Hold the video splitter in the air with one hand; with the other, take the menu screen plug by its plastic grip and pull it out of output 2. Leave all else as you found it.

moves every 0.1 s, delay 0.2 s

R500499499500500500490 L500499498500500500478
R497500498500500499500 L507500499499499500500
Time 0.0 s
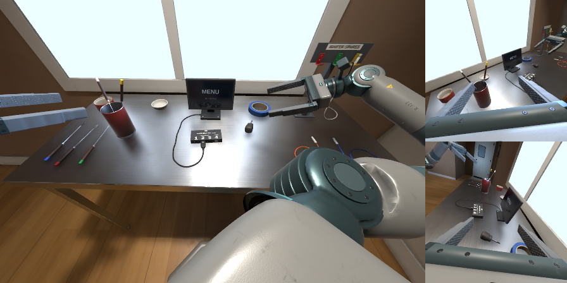C546 R557569372411539523518486597128e650563281 L412547332550534580585499447128e358583220

R492502496499499498490 L518502500498497501460
R484504493499498497500 L533506502497494501460
R478506492498497496490 L546509503495492502460
R472508490497496494500 L555511502494490502469
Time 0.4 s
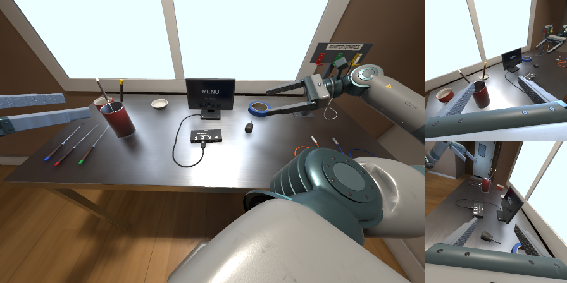C546 R556570372411540522518486597108e650562281 L415548333549535580586499448110e358582221

R468511489497495493490 L559512502494489502460
R466513488497495492500 L559512501494489502478
R465515487497495492500 L559513501494489502500
R466516487497495492500 L559514501493489502500
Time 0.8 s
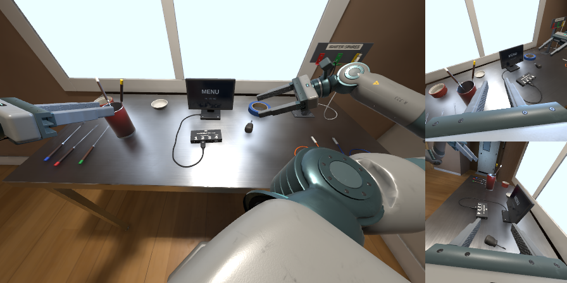C546 R546573369413547516512488599088e650557286 L433552334538542583591498459042e360579231

R466517487497495493500 L560516501493489502500
R467518488496495493500e492486535 L560517501493489502500
R467519489496495493500e490489538 L559517501493489502500
R468520489496495492500 L559518502493489503500
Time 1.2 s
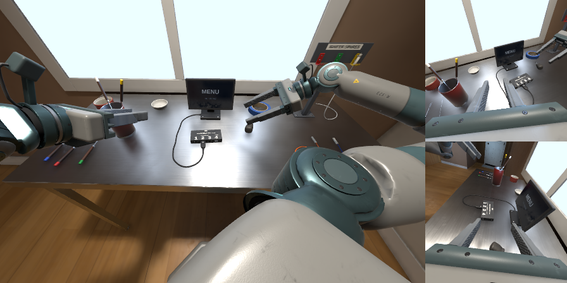C546 R535579365417555509505491599088e649550296 L453558335526549583596497471042e369574250

R469521490497495492500 L558519503493489503500e555471559
R470521490497496493500 L558520504493489503500e552455552
R471521491497496493500 L557522506493489502500e550440544
R475518492497496494500 L551522507494490502500e547437535
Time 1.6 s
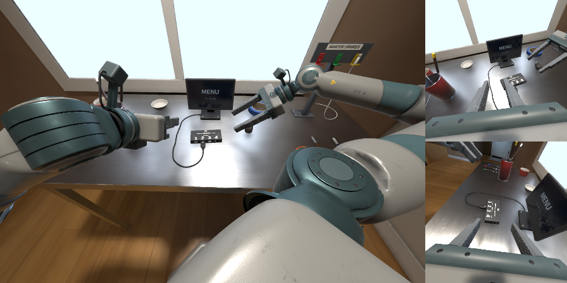C546 R524587362422563502499496600088e645546308 L473564336514556581599498484042e387567272

R479515494498497495500 L544520508495491502500e543440527
R485510495499498496500 L530515507496494501500e533458517
L516508503e518475508
R497501498 Le505492502
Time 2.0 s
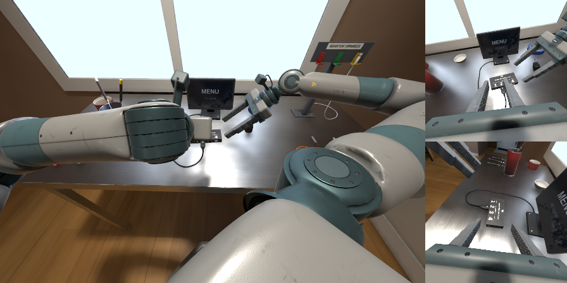C546 R515593360427568496495500600088e640544321 L490571339503562579600500496042e403547285

hold
R500499499
hold
hold
